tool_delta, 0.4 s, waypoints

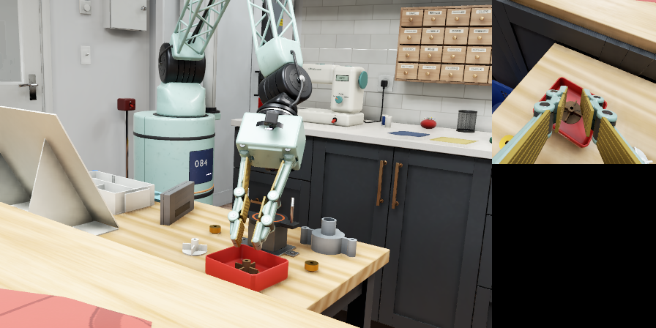R 16 296 880, -20 72 -66, -96 0 29, 26. Camera 1196, 1 19 98, 100 -4 0

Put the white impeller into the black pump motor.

R504544455494513500503
